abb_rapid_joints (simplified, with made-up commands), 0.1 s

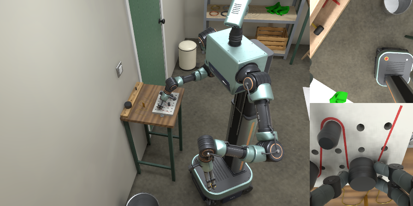R joints -19 12 114 -3 -75 -49, 392 -331 46, 34 -21 -92, 57 82 2, 30, tips 0 -24 145, 12 24 146, -12 23 146. L joints 13 51 110 57 -115 108, 433 424 271, 0 0 -100, 0 -100 0, 126, tips 0 75 145, 12 -74 147, -12 -74 147. Torso joints 886. Base. Camera 765 957 1376, -18 -69 -70, -94 34 -9
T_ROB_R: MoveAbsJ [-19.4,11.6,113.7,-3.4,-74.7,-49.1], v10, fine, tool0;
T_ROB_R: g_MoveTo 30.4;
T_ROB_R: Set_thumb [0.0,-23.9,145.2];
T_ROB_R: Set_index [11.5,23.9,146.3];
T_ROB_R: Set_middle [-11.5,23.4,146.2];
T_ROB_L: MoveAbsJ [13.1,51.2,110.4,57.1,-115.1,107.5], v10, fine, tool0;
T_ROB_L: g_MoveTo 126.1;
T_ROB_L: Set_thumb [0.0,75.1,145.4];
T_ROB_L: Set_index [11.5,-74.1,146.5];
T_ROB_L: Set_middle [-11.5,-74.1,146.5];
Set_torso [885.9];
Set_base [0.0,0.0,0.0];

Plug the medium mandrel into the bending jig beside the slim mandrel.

T_ROB_R: MoveAbsJ [-19.4,11.3,113.1,-3.6,-74.0,-49.2], v30, fine, tool0;
T_ROB_R: g_MoveTo 15.6;
T_ROB_R: Set_thumb [0.0,-13.8,142.2];
T_ROB_R: Set_index [11.5,15.9,144.3];
T_ROB_R: Set_middle [-11.5,15.5,144.2];
Set_base [-0.1,-0.1,0.0];
